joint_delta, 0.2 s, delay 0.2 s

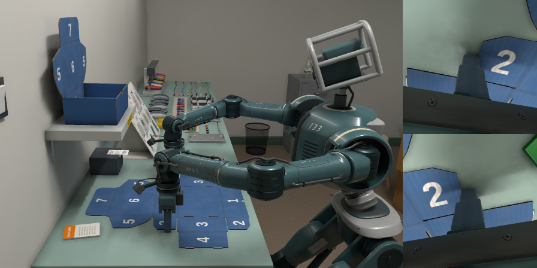R joints 91 31 -97 73 -89 86 -138, 564 -204 12, 0 -5 -100, -1 -100 5, 0. L joints 91 27 -96 69 91 -87 41, 572 178 12, 0 5 -100, 0 -100 -5, 0. Torso joints 267. Base. Camera 543 1200 627, -6 -95 -30, -100 5 2

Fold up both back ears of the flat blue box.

R503496502502503502504500 L502496503501503498501500 B500500500
